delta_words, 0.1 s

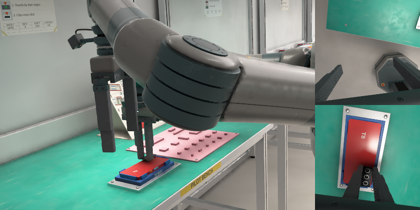R -71 430 1212, 0 100 0, -82 0 57, 24. L -91 230 782, 0 100 0, 27 0 96, 128. Camera 476, -2 22 98, 100 7 0

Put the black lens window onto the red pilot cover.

R down 2 tipaway 0 close 4 L right 0 tipaway 0
